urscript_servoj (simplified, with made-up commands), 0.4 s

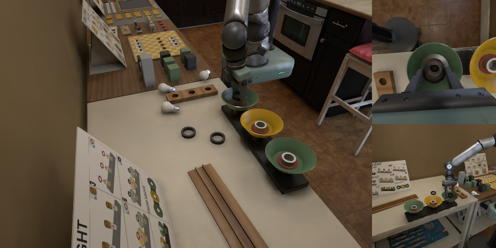R joints 61 24 26 107 -2 59 54, 403 -266 926, -1 20 -98, 100 1 -1, 51. Torso joints 455. Base. Camera 1055 -657 1424, -73 21 -65, 30 95 -3
servoj([1.0705, 0.4161, 0.4520, 1.8732, -0.0279, 1.0223, 0.9399])
rq_move(136)
set_torso([0.455])
set_base([0.000, 0.000, 0.0000])

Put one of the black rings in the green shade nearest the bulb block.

servoj([1.0662, 0.4227, 0.4487, 1.8805, -0.0292, 1.0070, 0.9452])
rq_move(149)
